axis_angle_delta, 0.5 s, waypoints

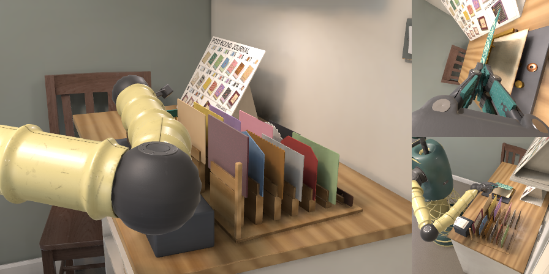R 568 242 127, 18 89 -42, 8 -44 -89, 1. Base. Camera 505 -993 463, 17 93 -31, 98 -18 0

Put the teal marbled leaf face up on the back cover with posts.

position: 0.0 0.0 -1.0; gripper: 0.0
base: 0.0 0.0 0.0
